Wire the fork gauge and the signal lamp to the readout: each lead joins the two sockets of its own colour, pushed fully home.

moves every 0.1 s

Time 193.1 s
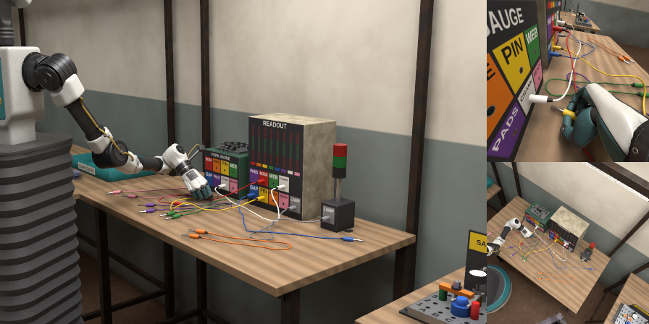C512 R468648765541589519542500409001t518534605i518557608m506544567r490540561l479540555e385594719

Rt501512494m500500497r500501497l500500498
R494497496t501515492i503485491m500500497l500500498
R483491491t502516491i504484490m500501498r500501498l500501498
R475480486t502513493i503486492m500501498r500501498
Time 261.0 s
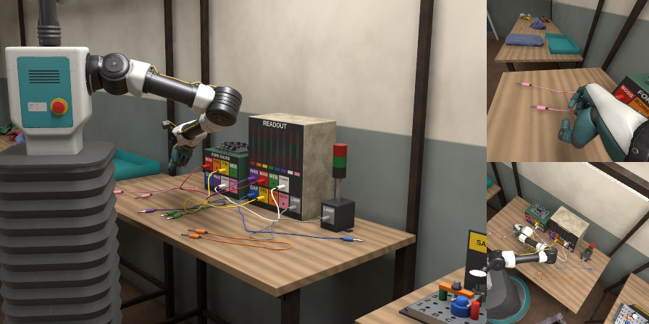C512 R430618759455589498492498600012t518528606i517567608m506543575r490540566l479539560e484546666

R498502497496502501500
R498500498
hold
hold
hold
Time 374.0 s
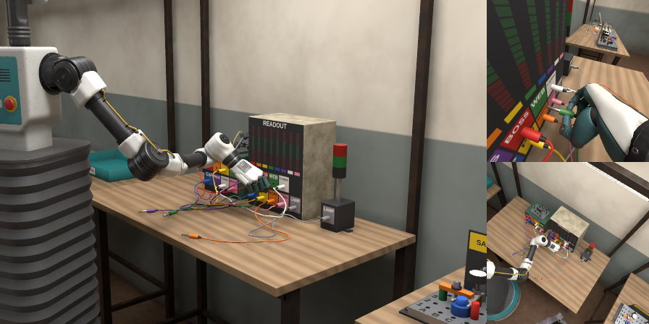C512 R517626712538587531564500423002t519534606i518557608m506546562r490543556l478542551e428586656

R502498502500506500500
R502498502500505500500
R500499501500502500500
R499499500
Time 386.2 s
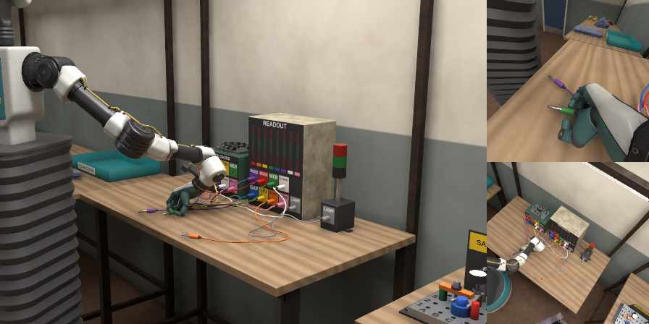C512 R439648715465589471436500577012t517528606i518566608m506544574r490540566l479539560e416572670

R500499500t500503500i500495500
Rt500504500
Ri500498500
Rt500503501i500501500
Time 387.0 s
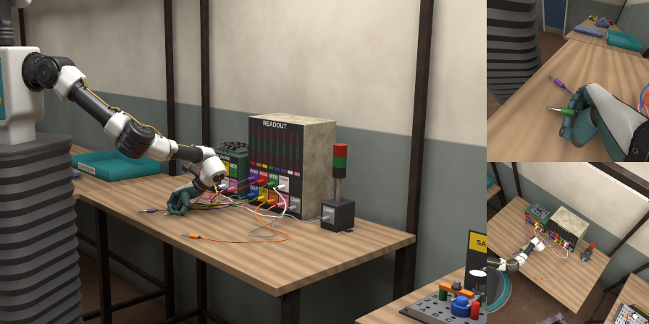C512 R439648715465589471436500577005t517533605i518562607m506543573r490540566l479539559e416572671

Rt501510496i502489495m501500497r500500497
Rt501510496i502490496m500500497r500500497l501500497
Rt501507497i501494498m500500497r500500497
Rt500503498i500496499m500500497r500500497l501501498
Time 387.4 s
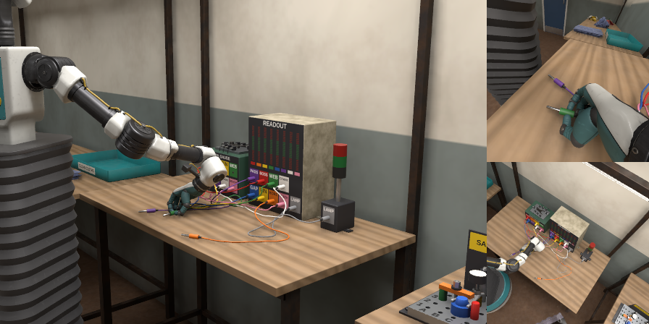C512 R439648715465589471436500577001t518535606i519558606m506543569r490540562l479539555e416572671

Rt500505498i500495499m500500497r500500497l500500498
R500489502500502500500t500507498i501493498m500500497l500500498
R503477504500505500500t500508497i501492497m500500497r500501497l500500498
R510467507500515500500m500500497l500501498
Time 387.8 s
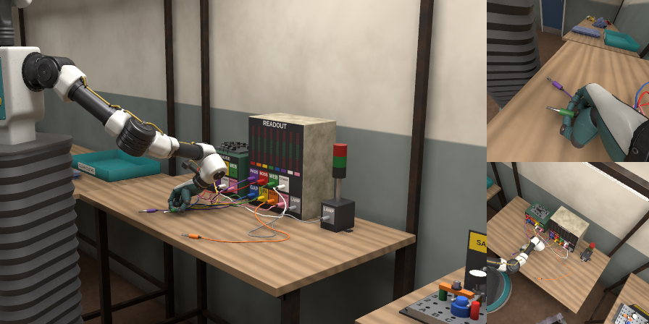C512 R440644716464589472439500579001t518535606i518558608m507543565r491540558l479540553e418569668

R515461511500525500500m500501498
R518462514499532500500t501509495i502492495r499501499l500501499
R518465515498534500500t501511494i502490494m500501499l500501499
R516471515494533500500t501513493i502488493r499501499
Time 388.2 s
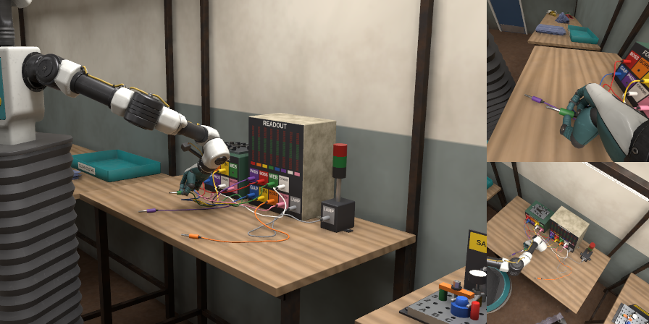C512 R447630722456589488476501597001t518535606i519558607m507544563r490541557l478541551e426545660

R515477515488529502500t501514493i502487493r500502499
R512485514484523504500t501511495i502490495l500501500
R509491511482517505500t500507497i500493497
R508495509479516505500t501507496
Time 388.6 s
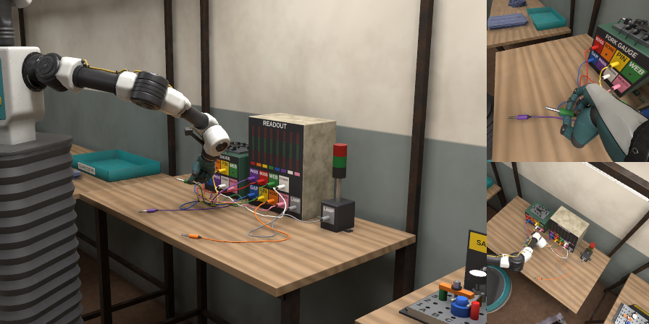C512 R452623727448584485509522597001t517535606i520558608m507545563r490543556l478542551e429536662

R508497509477517504500
R507498510477520501500t501508496i501493496
R506498510478522498500t502510495i502491495
R506497509480521495500t502512494i502490494
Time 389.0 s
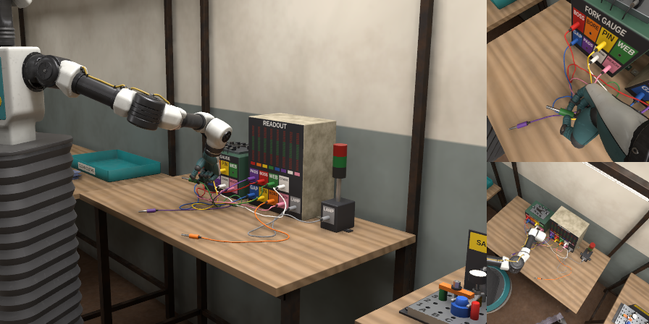C512 R456623730440576476533551579002t518534606i518557608m507545563r490543556l478542551e426551665

R505497508482520493500t502514493i503488493
R505497506485520493500t502515491i503487492
R505497506488522493500t502516490i502485490
R505498507491523492500
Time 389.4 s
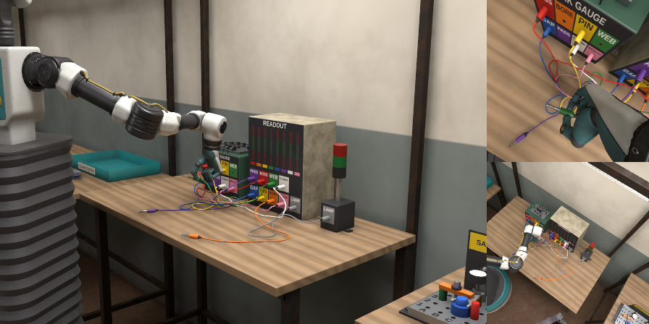C512 R458622733439576476555562556001t518535606i519557607m507545563r490543556l478542551e424558668

R505498507493524490500i503485491
R504498506495525488500t501515492i503486492
R504497506496526485500t501510495i502490495
R504497506497528484500t500507497i501494497m500501499
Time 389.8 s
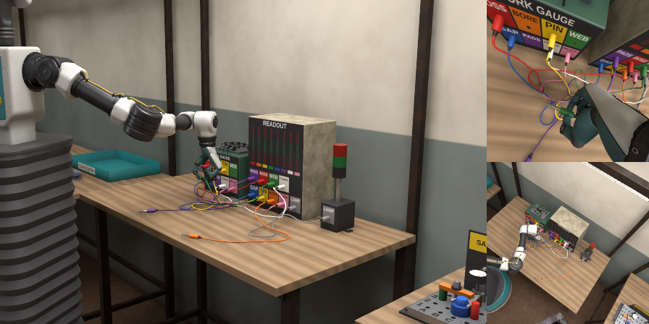C512 R461622737448585491582553522001t518535606i519558608m507545563r490543556l478542551e423559666

R503498507498530484500t500508496i501492496
R504498507499532484500t500508496i501493496
R504498508502533484500t501509495i502491495
R504498507506533483500t501511494i502489494m500499501
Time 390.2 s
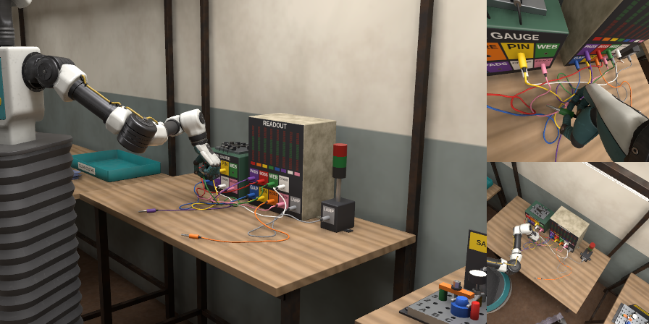C512 R464622740469595510593532481002t518535606i519558608m507546562r490543556l478542551e417568667

R503499507510532481500t501513493i502488493
R503499507512531479500t501511494i502489494
R504499507511530478500t501513493i503488493
R508501510509529477500t501514492i503486492
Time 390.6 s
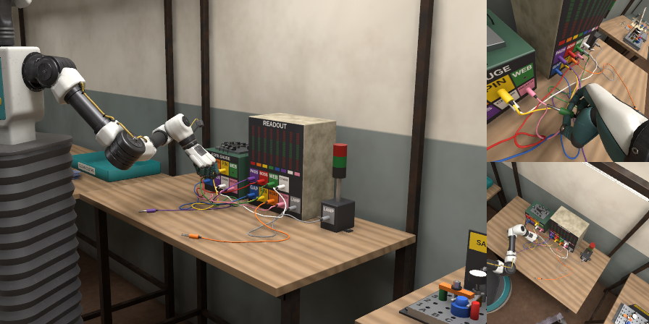C512 R467622743501595530584515448001t518535606i518558608m507545563r490543556l478542551e406583671

R511503514507526478500t501516491i501485490
R516507519504518484500t503516490
R522510522502510491500
R522508519t503514492i502487492
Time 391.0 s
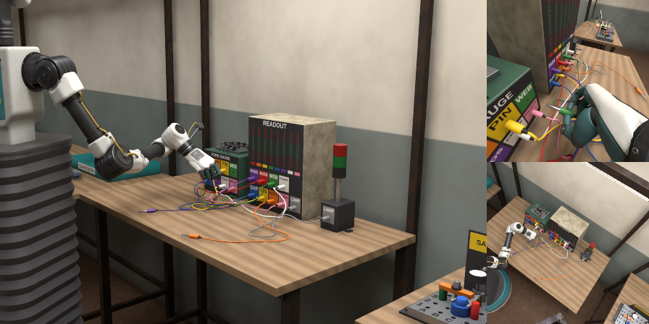C512 R475625751536588532565501424001t518535606i519557607m507545563r490543556l478542551e395594690

R516504513500501498500t502516491i502485491
R508500506i503485491
R503499502t501513493i501488493
R500498501t501508496i501492496m500501499r500501499l500500499
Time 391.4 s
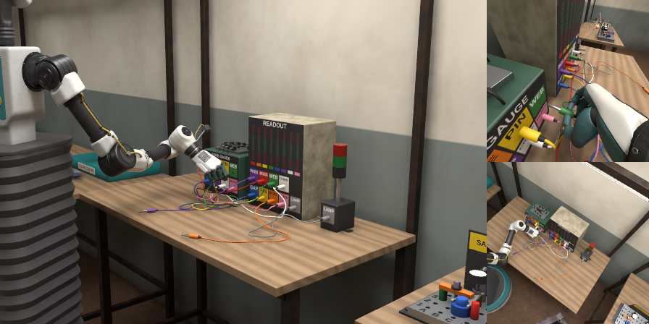C512 R480626755538587532564500423001t518535606i518557608m507545563r490543556l478542551e396593696

R499498500t501507497i501494497
hold
Ri501493496l501500501
hold
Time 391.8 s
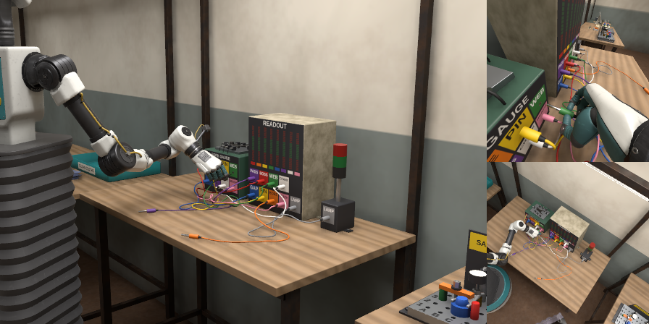C512 R480626755538587532564500423002t518535606i518558608m507546562r490544555l478542550e396593696

R499498500
hold
R500498501
R502498503
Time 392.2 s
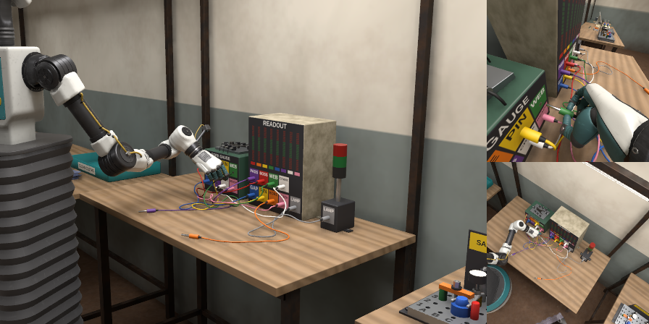C512 R481626755538587532564500423002t518535606i519558608m507546562r490544555l478542551e396593697

R503498505
R503498505
R503498504
R502498503
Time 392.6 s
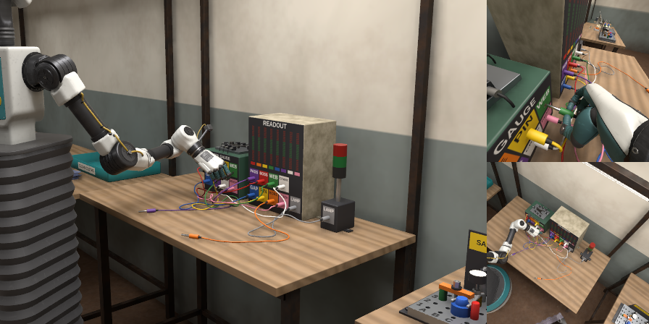C512 R483626757538587532564500423002t518535606i519558608m507546562r490544555l478542551e396593699

R500496502
R499495502
R498494502
R498494502
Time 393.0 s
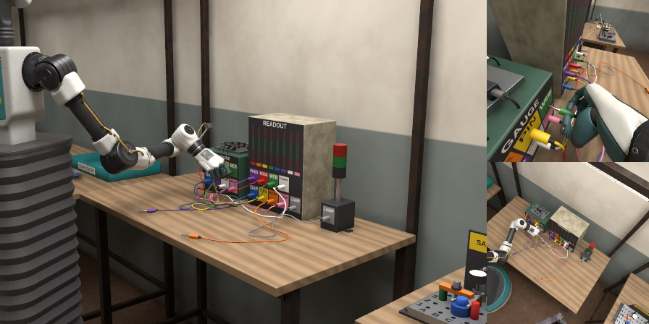C512 R483625758538587532564500423002t518535606i519558608m507546562r490544555l478542551e396592700

R498494502
R499495502
R501496502
R503498502
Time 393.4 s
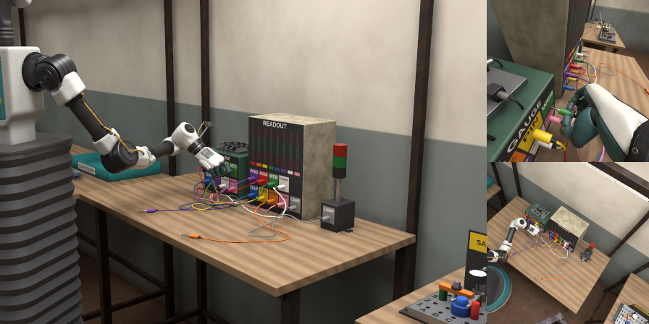C512 R483624759538587532564500423002t518535606i519558608m507546562r490544555l478542551e397592701

R502498502
hold
hold
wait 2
Rt501509495i501491495m500499501r500499501
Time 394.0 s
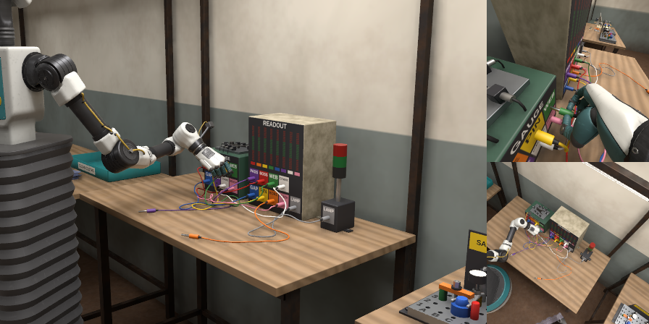C512 R484624759538587532564500423002t518535606i519558608m507546562r490544555l478542551e397592702

R500498501t501512493i502489493
R501498503501501499500t501513493i502488493
R502498505501502498500
R504498507502503498500i503487493
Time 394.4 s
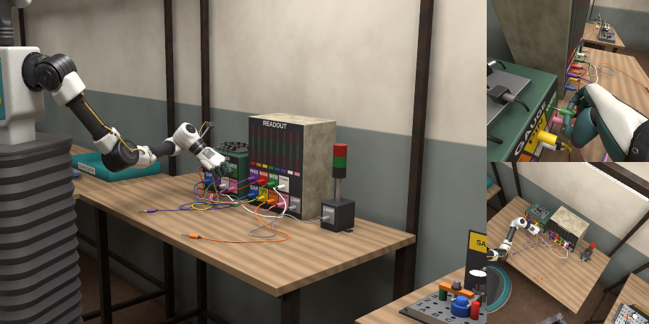C512 R484624760539586532563500422001t517535606i518558608m507545563r490543556l478542551e397592704

R506497509502503497500t502516491i503485491
R508497511502503497500t504518490i504482489
R508499510t504521487i505480486
R509498511501501498500t505523486i505478484
